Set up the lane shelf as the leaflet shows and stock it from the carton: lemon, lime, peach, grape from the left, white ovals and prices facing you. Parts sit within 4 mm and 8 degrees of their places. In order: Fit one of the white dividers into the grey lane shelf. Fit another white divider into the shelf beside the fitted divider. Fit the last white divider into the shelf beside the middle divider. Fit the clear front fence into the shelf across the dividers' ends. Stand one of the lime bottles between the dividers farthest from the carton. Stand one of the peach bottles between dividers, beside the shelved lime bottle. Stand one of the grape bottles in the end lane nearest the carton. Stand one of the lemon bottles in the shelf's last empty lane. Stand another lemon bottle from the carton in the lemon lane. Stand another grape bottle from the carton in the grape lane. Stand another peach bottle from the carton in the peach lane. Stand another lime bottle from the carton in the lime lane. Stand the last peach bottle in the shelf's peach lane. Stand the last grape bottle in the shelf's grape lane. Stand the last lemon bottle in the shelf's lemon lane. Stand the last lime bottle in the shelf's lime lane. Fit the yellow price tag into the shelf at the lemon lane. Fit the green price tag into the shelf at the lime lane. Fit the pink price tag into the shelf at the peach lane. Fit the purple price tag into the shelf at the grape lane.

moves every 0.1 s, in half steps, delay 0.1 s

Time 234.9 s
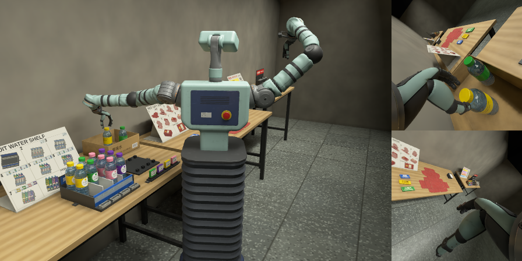C518 R633543726500600500506500600081t513490603i518589604m503590605e642533639 L358651734499600500444500417044t513489605i518432605m504433606e412601699

hold
hold
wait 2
L503496497
hold
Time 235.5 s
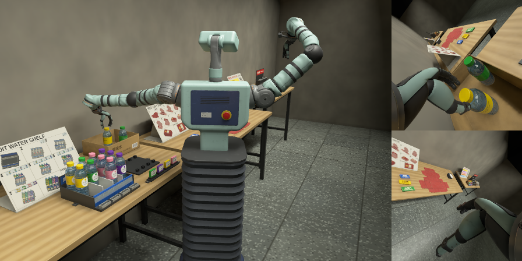C518 R633543726500600500506500600081t513490603i518589604m503590605e642533639 L358651734499600500445500417044t513489605i518432605m504433606e413601699

L501496497
hold
hold
L500520496501500497500t500495500i500504500m500505500
L500540496i500505500
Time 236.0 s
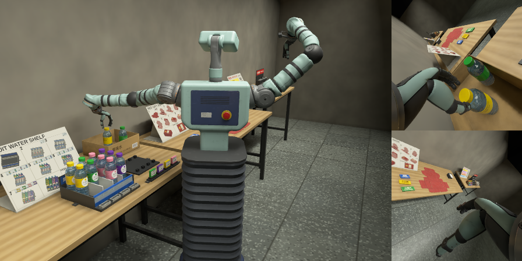C518 R634543726500600500506500600081t513490603i518589604m503590605e642533639 L358653733500600500445500417043t513488605i518433605m504434606e412602697

L500530496t500495500i500505500m500505500
L501514497500500500500t500495500i500505500m500506500
L502504499i500506500m500505500
Lt500496500i500505500m500506500
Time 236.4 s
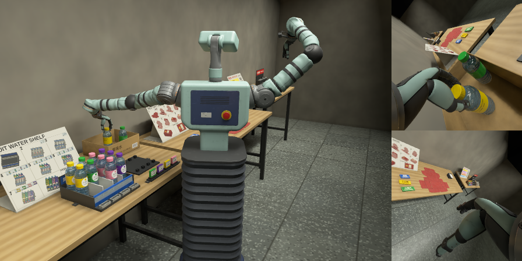C518 R633543726500600500506500600081t513490603i518589604m503590605e642533639 L358658733501600500445500417030t513482605i518440605m504441606e411604695

Lt500495500i500506500m500506500
Li500506500m500506500
Lt499495500i500506500m500506500
Lt500498499i500502499m500501499
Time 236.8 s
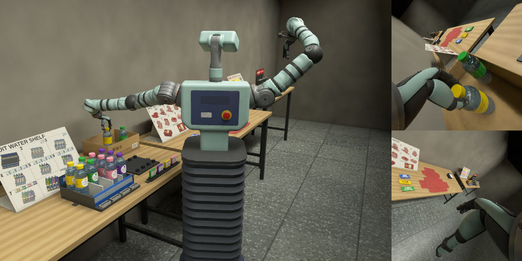C518 R633543726500600500506500600081t513490603i518589604m503590605e642533639 L358658733501600500445500417022t513480605i518445606m504446606e411604695

Lt500493498i499503498m500502498
Lt501491498
Li499504499m500503499
Li500505499
hold
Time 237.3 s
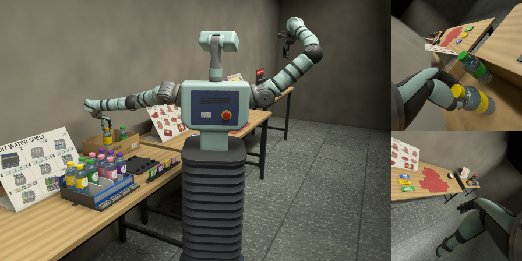C518 R633543726500600500506500600081t513490603i518589604m503590605e642533639 L358658733501600500445501417021t513479605i518445605m504446605e411604695

hold
L501484497
L501472497
L502466499500494500500
L503454497500488500500
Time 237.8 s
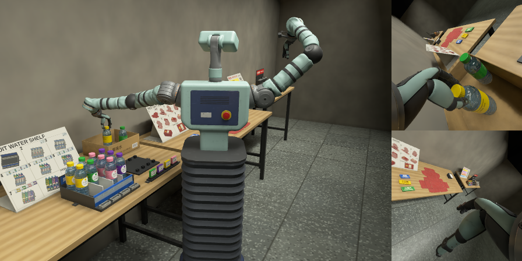C518 R633543727500600500506500600081t513490603i518589604m503590605e642533639 L358655733501600500446500416021t513479605i518445605m504446605e412603697

L504428485500480500500
L506404471500472500500
L509398452498466501500
L512406435498460501500
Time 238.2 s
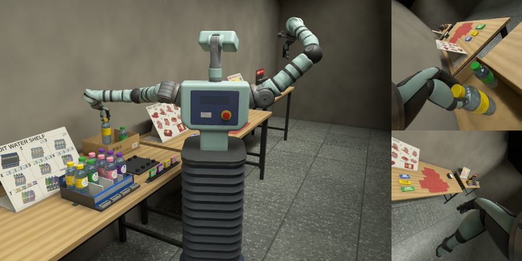C518 R633543727500600500506500600081t513490603i518589604m503590605e642533639 L359637727500600500464500407021t513479605i518445605m504446605e419593707

L515434418499458498500
L515458407499460498500
L514470401499460498500
L514472401497460499500
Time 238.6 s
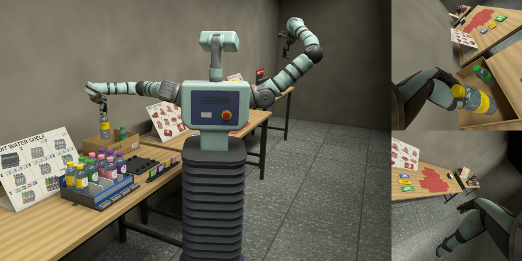C518 R633543726500600500506500600081t513490603i518589604m503590605e642533639 L362627708500600501496501400021t513479605i518445605m504446605e424586712

L514472401497460497500
L514470401499460498500
L516468400499460498500
L516468400497460499500
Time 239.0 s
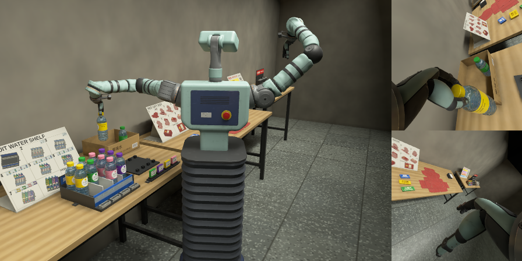C518 R633543726500600500506500600081t513490603i518589604m503590605e642533639 L365621687500600501526501404021t513479605i518445605m504446605e421581710

L514470401497460499500t499493498e476474480
L514470401497458499500
L515468398497458499500
L513468399500460500500
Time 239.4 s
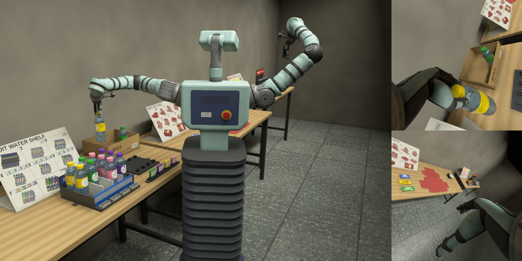C518 R633543726500600500506500600081t513490603i518589604m503590605e642533639 L368616666500600500555500416020t512478604i518445605m504446605e415576705

L513468399500460500500
L514470401497458499500
L516476400497458499500
L516484400498460501500
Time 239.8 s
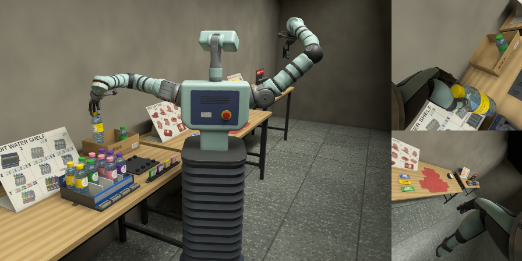C518 R633543726500600500506500600081t513490603i518589604m503590605e642533639 L372611644501600501578500438020t512478604i518445605m504446605e407573695

L514488401498460501500
L514486401497458499500
L514490401497458499500e466512441
L514492401498458501500
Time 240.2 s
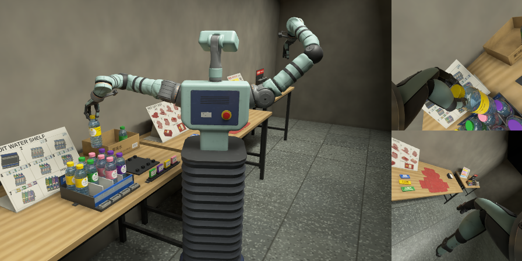C518 R633543726500600500506500600081t513490603i518589604m503590605e642533639 L375610623501600501594500465020t512478604i518445605m503446605e399573682

L513492399498458501500t501494499
L516492400497460499500
L516492400497458499500
L514492401496458502500
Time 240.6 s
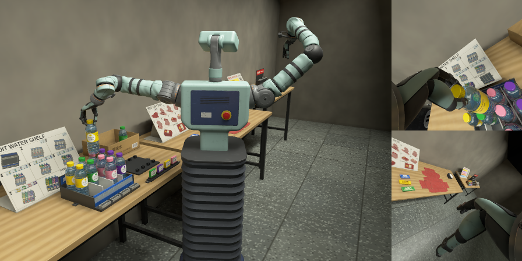C518 R633543726500600500506500600081t513490603i518589604m503590605e642533639 L378610601501600501600499495021t513479604i518445605m504446605e394572667

L515492403496458502500
L514492406497458499500
L515498416497458499500e502464455
L512508431496458500500e506464469
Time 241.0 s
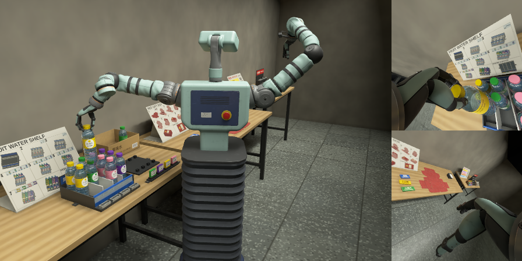C518 R633543726500600500506500600081t513490603i518589604m503590605e642533639 L381610581500600502596499527021t513479604i518445605m503446605e393565655

L509534448496460500500e505478482
L506558464496460500500e504486494
L503564483496458500500e502496508
L502556495497458499500e499504518
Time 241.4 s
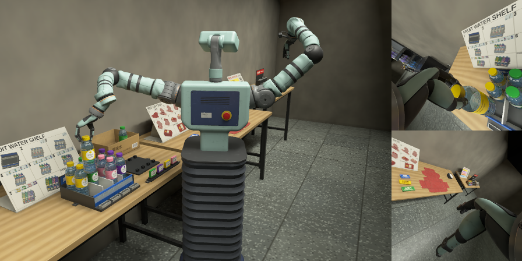C518 R633543726500600500506500600081t513490603i518589604m503590605e642533639 L382623573500600501583499555021t513479604i518445605m503446605e394562652

L500554500497464499500e500502515
L500550500497472499500e501498506
L500534500497480499500e501496502
L500518500497486499500e502494504
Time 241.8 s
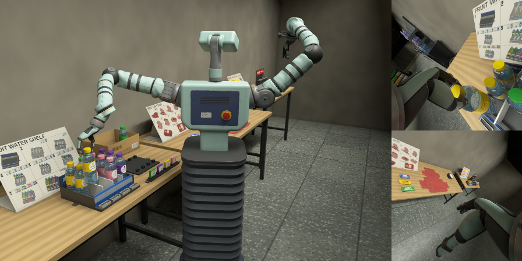C518 R633543726500600500506500600081t513490603i518589604m503590605e642533639 L382634573501600501569499572021t513479604i518445605m503446605e394561653

Le501498502
hold
hold
hold
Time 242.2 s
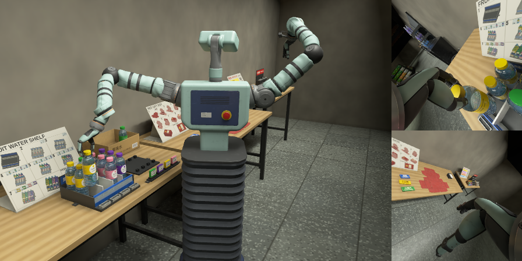C518 R633543726500600500506500600081t513490603i518589604m503590605e642533639 L382636573501600500567499574021t513479604i518445605m503446605e394561653

hold
hold
hold
L502494504
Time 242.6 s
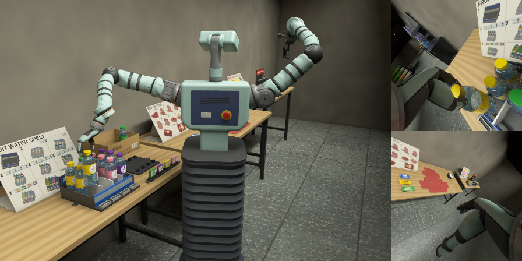C518 R633543726500600500506500600081t513490603i518589604m503590605e642533639 L382636573501600500567499574021t513479604i518445605m503446605e394561653

hold
hold
hold
L503502501497500503500
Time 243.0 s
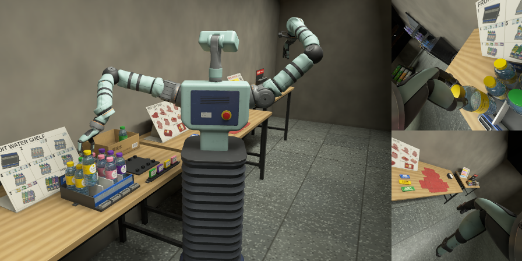C518 R633543726500600500506500600081t513490603i518589604m503590605e642533639 L382636573501600500567499574021t513479604i518445605m503446605e394561654

L502508499495500504500
L502516499
L501522502
L501522506
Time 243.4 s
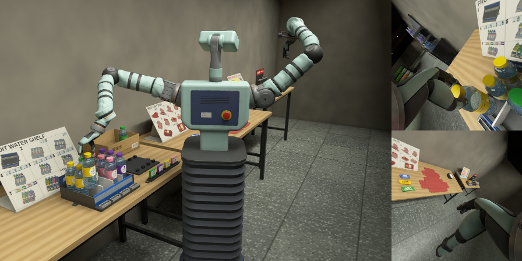C518 R633543726500600500506500600081t513490603i518589604m503590605e642533639 L382640573499600498567502574021t513479604i518445605m503446605e394561652

L502522508
L501536506
L497548503
L498546501
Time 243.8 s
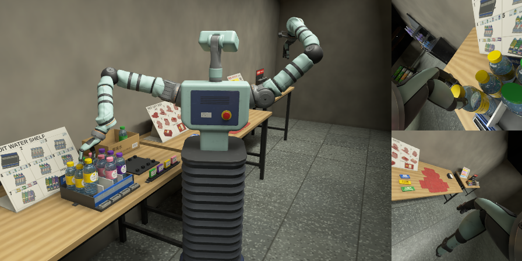C518 R633543726500600500506500600081t513490603i518589604m503590605e642533639 L382649574499600498567502574021t513479604i518445605m503446605e394561646

L500538500e502504466
L502522499e501506478
L503510501e498506492
Le499504498
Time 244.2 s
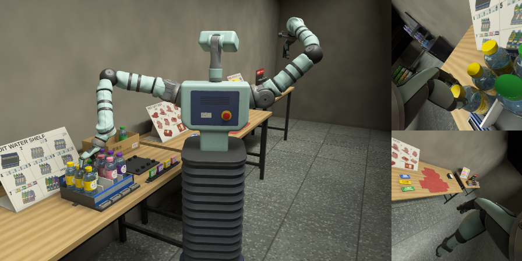C518 R633542726500600500506500600081t513490603i518589604m503590605e642533639 L381656573499600498567502574021t513479604i518445605m503446605e394562641

hold
hold
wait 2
Lt501496500i500502500m500502500
L501494502t500501500i500501500m500500501
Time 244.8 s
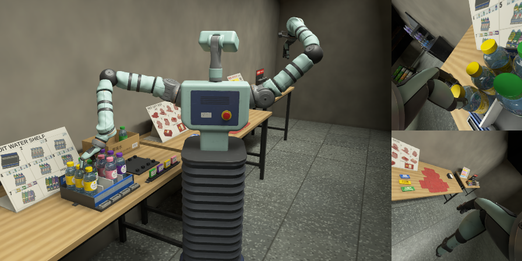C518 R633543726500600500506500600081t513490603i518589604m503590605e642533639 L382656574499600498567502574021t513479604i518445605m503446605e394562641

L501492502i500499500m500499500
Lt500502500i500498500m500498500
L502492499m500497499
L502488499t500502500i500497500m500497500
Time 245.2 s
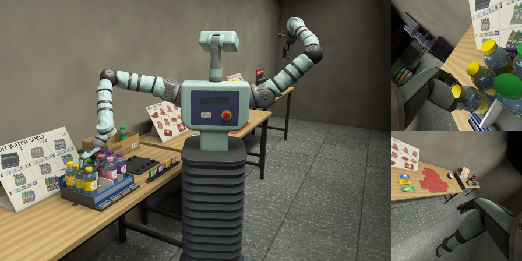C518 R633543726500600500506500600081t513490603i518589604m503590605e642533639 L381656574499600498567502574025t513481605i518443606m503445606e394562641

L501478502t500508499i500491499m500489499
L502466505t500511499i499488499m500488499
L502456523500504500500t500508500i499491500m500491500
L501452546500510500500t500502500i500497500
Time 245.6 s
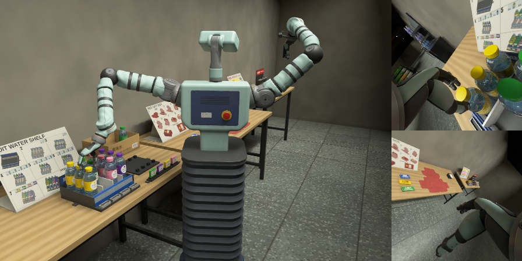C518 R634543726500600500506500600081t513490603i518589604m503590605e642533639 L382649575499600498568502573046t513491604i518432605m503433605e394560648

L501466574500516500500
L500482597500520500500t500498500i500501500
L500494606502524499500
L500498606502524499500
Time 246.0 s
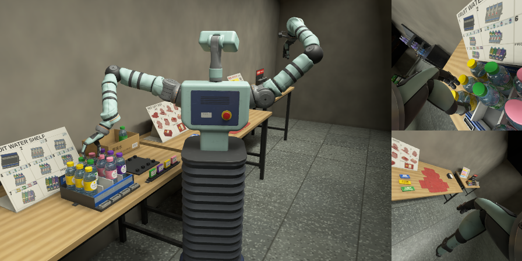C518 R633543726500600500506500600081t513490603i518589604m503590605e642533639 L382644595499600498578502562045t513490604i518432605m503432606e396559667

L502500605502524499500
L501498603502526499500
L501498603502526499500
L502500605502524499500
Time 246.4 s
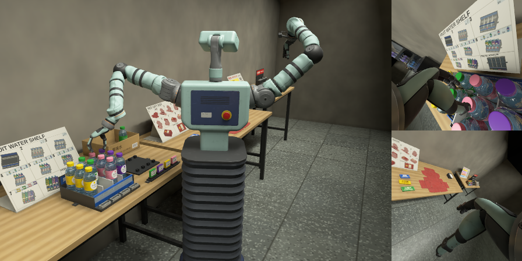C518 R634543726500600500506500600081t513490603i518589604m503590605e642533639 L382644618499600498588502547045t513489604i518432605m503432606e404558685

L502500605502524499500
L501498603502524499500
L499498604502524499500
L499498604502526499500e563484557
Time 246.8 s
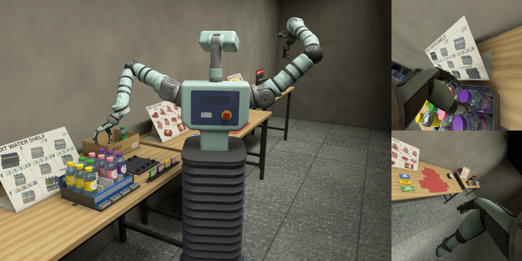C518 R634543726500600500506500600081t513490603i518589604m503590605e642533639 L382644638499600499595501532045t513489604i518432605m503432606e413556697

L501498603500526500500e567482551
L501498603501524502500e566484543
L500498601503524501500e564486539
L500498601502526499500e563488533
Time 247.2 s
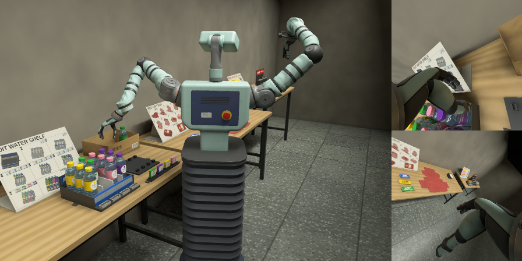C518 R634543726500600500506500600081t513490603i518589604m503590605e642533639 L382645665498600499599502511045t513489604i518432605m503432606e431552711

L500498601501526497500e560488525
L498498602502524499500e556486521
L498496602502524499500e549488515
L500498601500524500500e545490512
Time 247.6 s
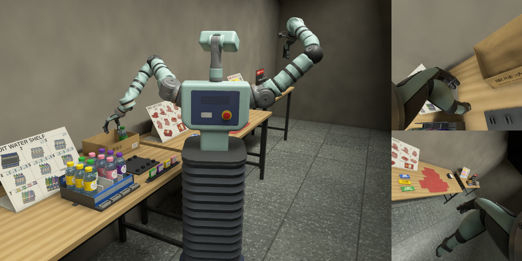C518 R634543727500600500506500600081t513490603i518589604m503590605e642533639 L382645688499600499600501492045t513489604i518432605m503432606e444550716

L500498601500524500500e536490508
L500498601502526499500e526492504
L499496599502526499500e519494502
L498498602502524499500e514496502
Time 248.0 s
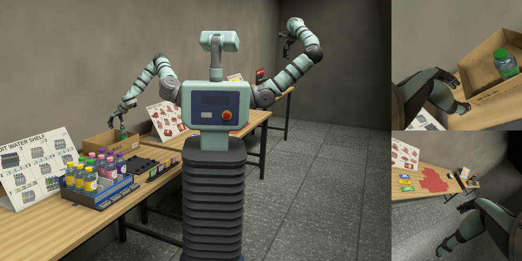C518 R634543726500600500506500600081t513490603i518589604m503590605e642533639 L382645711499600499596500473045t513489604i518432605m503432606e451548717

L498498602502524499500e504498500
L499502599501524502500
L500508590501524502500e508528514
L499518575502524499500e514544520
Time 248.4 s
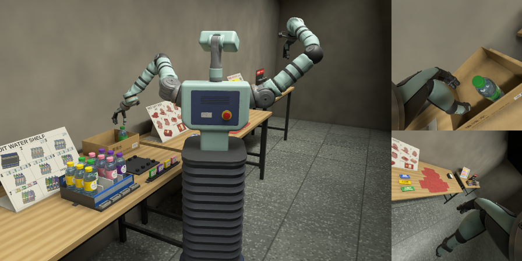C518 R634543726500600500506500600081t513490603i518589604m503590605e642533639 L382645731499600499591501458045t513489604i518432605m503432606e452548718

L499526547502522499500e509552520
L500528520502516499500e502544514
L500516504502508499500e502526508
hold
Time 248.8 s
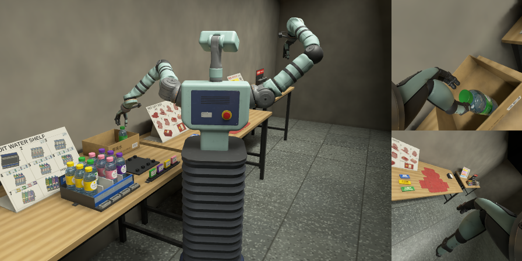C518 R634543727500600500506500600081t513490603i518589604m503590605e642533639 L382651741500600499584500445045t513489604i518432605m503432606e453558722

hold
hold
hold
hold
hold
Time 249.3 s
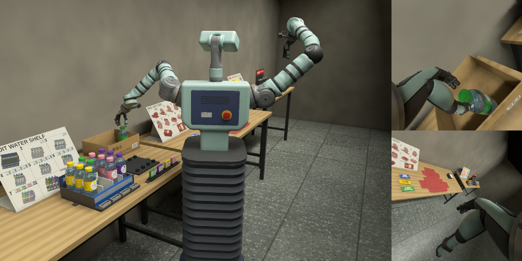C518 R634543726500600500506500600081t513490603i518589604m503590605e642533639 L382651740500600500584500445045t513489604i518432605m503432606e453558722

hold
L496498495
hold
hold
hold
